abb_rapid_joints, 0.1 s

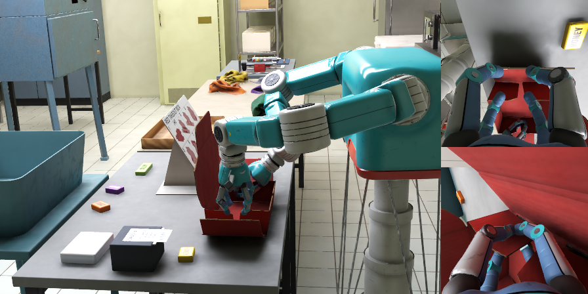R joints 69 37 -105 115 10 -79 -16, 455 -139 39, 75 1 -67, -47 71 -52, 1, tips 0 -6 122, 6 0 122, 0 8 124, -7 0 122. L joints 72 62 -78 107 92 -71 -81, 436 227 137, -2 -15 -99, 76 64 -11, 45, tips 0 30 123, 29 0 123, 0 -29 123, -29 0 123. Torso joints 487. Base. Camera 333 1661 714, 9 -96 -28, -100 -8 -4
T_ROB_R: MoveAbsJ [69.3,37.3,-104.9,114.7,10.4,-79.2,-16.5], vmax, fine, tool0;
T_ROB_R: g_MoveTo 0.9;
T_ROB_R: Set_thumb [0.0,-5.8,121.9];
T_ROB_R: Set_index [6.3,0.0,122.0];
T_ROB_R: Set_middle [0.0,8.5,123.8];
T_ROB_R: Set_ring [-7.4,0.0,121.9];
T_ROB_L: MoveAbsJ [72.5,61.9,-77.7,106.8,91.5,-71.0,-81.0], vmax, fine, tool0;
T_ROB_L: g_MoveTo 45.2;
T_ROB_L: Set_thumb [0.0,29.5,123.4];
T_ROB_L: Set_index [29.0,0.0,123.0];
T_ROB_L: Set_middle [0.0,-29.1,123.0];
T_ROB_L: Set_ring [-29.1,0.0,123.3];
Set_torso [486.7];
Set_base [0.0,0.0,0.0];

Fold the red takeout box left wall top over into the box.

T_ROB_R: MoveAbsJ [69.0,37.1,-105.3,113.6,10.1,-77.5,-16.7], vmax, fine, tool0;
T_ROB_R: g_MoveTo 0.0;
T_ROB_R: Set_thumb [0.0,22.7,97.1];
T_ROB_R: Set_index [-29.1,0.0,84.4];
T_ROB_R: Set_middle [0.0,-32.3,80.8];
T_ROB_R: Set_ring [29.1,0.0,84.4];
T_ROB_L: MoveAbsJ [67.8,66.5,-75.9,99.6,99.2,-65.6,-96.3], vmax, fine, tool0;
T_ROB_L: g_MoveTo 45.8;
T_ROB_L: Set_thumb [0.0,29.6,123.4];
T_ROB_L: Set_index [28.8,0.0,123.0];
T_ROB_L: Set_middle [0.0,-29.7,123.0];
T_ROB_L: Set_ring [-28.9,0.0,123.3];
Set_torso [481.2];
Set_base [0.1,0.0,0.0];
